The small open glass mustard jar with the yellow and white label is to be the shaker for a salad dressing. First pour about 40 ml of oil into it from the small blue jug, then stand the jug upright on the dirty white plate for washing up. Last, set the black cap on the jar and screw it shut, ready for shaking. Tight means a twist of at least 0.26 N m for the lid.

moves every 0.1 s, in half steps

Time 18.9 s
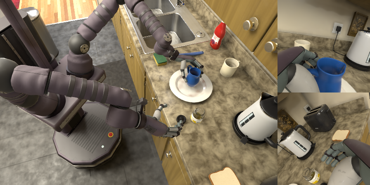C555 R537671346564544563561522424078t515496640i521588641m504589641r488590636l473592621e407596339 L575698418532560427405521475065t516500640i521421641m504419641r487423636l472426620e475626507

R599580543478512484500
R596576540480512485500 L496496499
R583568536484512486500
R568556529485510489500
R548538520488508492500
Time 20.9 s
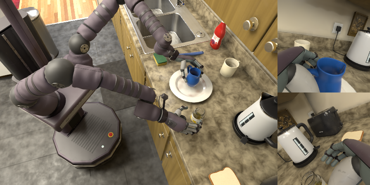C555 R563692356575545548554500416078t515496640i521588641m504589641r488590636l473592621e435612355 L575698418532560427405521475065t516500640i521421641m504419641r487423636l472426620e475626506

R508516507t500507501i500496500m500498500 L496508499t501468496
R521532513t500503500i500498500m500499500 L498516499
R529544520t500499500i500500499m500499500 L497522501
R534550524i500502500 L497522501
R534550524i500501500 L496520501
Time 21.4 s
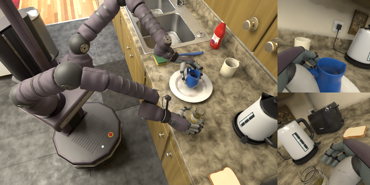C555 R567698358575546548554500416074t515498640i521586640m504588641r488588636l473590621e441619357 L575701418532560427405521475065t516500640i521421641m504419641r487423636l472426620e476630508

R531542521 L496512499
R526532517 L496506499
R518520515
R513512511
hold
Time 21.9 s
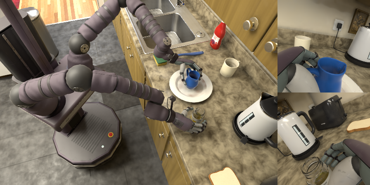C555 R574706363575545548554500416075t515497640i521587641m504587641r488588636l473590621e446627361 L575704418533560427405521475065t517500640i521421641m504419641r487423636l472426620e477631508

hold
hold
Rt500504500i500495500m500495500r500495500l500495500 L498500499t500475498i499515497m500510498r501503500
Lt500492500i500505499m500503499r500501500
Rt500504500i500495500m500495500r500495500l500495500 Lt500501500i500499500m500499500r500499500l500499500
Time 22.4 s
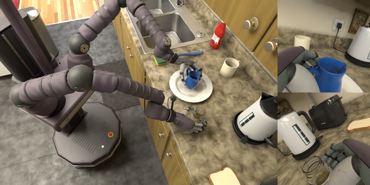C555 R574706363575545548554500416071t515499640i521584641m504585641r488585636l473587621e446628361 L575704418532560427405521475066t518500640i521420641m504419641r487423636l472426620e477632508

Rt500503500i500495500m500495500r500495500l500495500 Lt500503500i500497500m500497500r500497500l500496500
Rt500503500i500495500m500495500r500495500l500495500 Lt499505499i500495500m500495500r500494500l500494500
Rt500503500i500495500m500495500r500495500l500495500 Lt498512499i500486500m500486500r500484500l500483500
Rt500503500i500495500m500495500r500495500l500495500 Lt497510499i500488500m500490500l500481500
Rt500503500i500495500m500495500r500495500l500495500 L496496499t498504500i499493500r500491500
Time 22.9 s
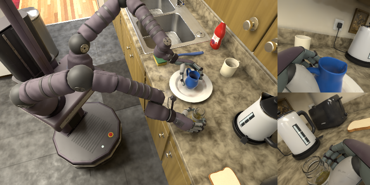C555 R574707363575545548554500416057t515504640i521576641m504577641r488577636l473579621e446628361 L575704418532560427405521475091t516512640i522407641m504406641r487408636l472409621e477632508

Rt500504500i500495500m500500499r500495500l500495500 Lt499498500
Ri500498500m500499500r500495500l500495500
Rt501516499i500493499m500496499 Lm500501500
Rt501527496i499488496m500492498r500497499
Rt501530496i499485496m500492498r500496499
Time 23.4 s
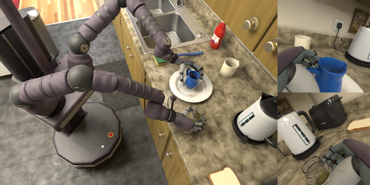C555 R574706363575545548554500416053t516507640i521574641m504575641r487573636l473572621e446628361 L575704418532560427405521475089t515510640i521406641m504406641r487406636l472404620e477632508

Rt501531494i499482495m500489497r500495499l500498500
Rt500530495l500497500
hold
hold
hold
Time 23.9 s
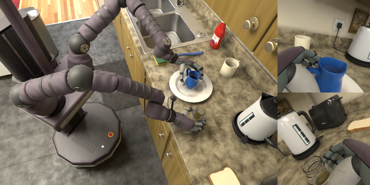C555 R574706363575545548554500416052t516508640i521573640m504575640r487572636l473570621e446628361 L575704418532560427405521475089t515510640i521406641m504407641r487406636l472404620e477632508

hold
L496498499
hold
hold
R496492499 L495488503
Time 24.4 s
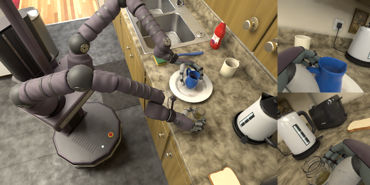C555 R574706363575545548554500416052t516508640i521573640m504575640r487572636l473569621e446628361 L575704418532560427405521475089t515510640i521406641m504407641r487406636l472404620e477632508

R496484499 L494478506
R492472497500498500500t499530495 L489460515
R486462498500496500500 L487444521
R472458495500494500500 L483428520504504499500
R456458494500490500500 L481420513509508499500t500494500i500505500m500506500r500506500l500507500
